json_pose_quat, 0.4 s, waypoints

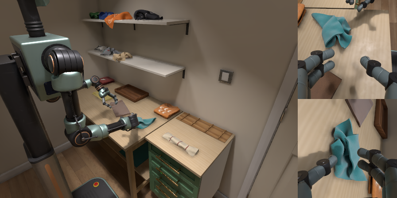R 456 -79 101, 46 67 -59, 60 26 76, 34, tips 0 -26 145, 12 25 146, -12 25 147. L 438 144 161, 21 -65 -73, -98 -15 -15, 44, tips 0 31 146, 12 -30 147, -12 -30 147. Base. Camera -109 -893 816, 59 65 -48, 73 -68 -3
{"right": {"position": [0.456, -0.079, 0.101], "rotation": [0.058, 0.410, 0.790, 0.451], "gripper": 0.034, "thumb": [0.000, -0.026, 0.145], "index": [0.012, 0.025, 0.146], "middle": [-0.012, 0.025, 0.147]}, "left": {"position": [0.438, 0.144, 0.161], "rotation": [0.185, 0.686, -0.627, 0.319], "gripper": 0.044, "thumb": [0.000, 0.031, 0.146], "index": [0.012, -0.030, 0.147], "middle": [-0.012, -0.030, 0.147]}, "base": [0.000, 0.000, 0.000]}

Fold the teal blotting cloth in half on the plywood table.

{"right": {"middle": [-0.012, 0.025, 0.146]}, "left": {"position": [0.442, 0.137, 0.147], "rotation": [0.186, 0.729, -0.573, 0.325], "gripper": 0.037, "thumb": [0.000, 0.029, 0.146], "index": [0.012, -0.028, 0.147], "middle": [-0.012, -0.027, 0.147]}}
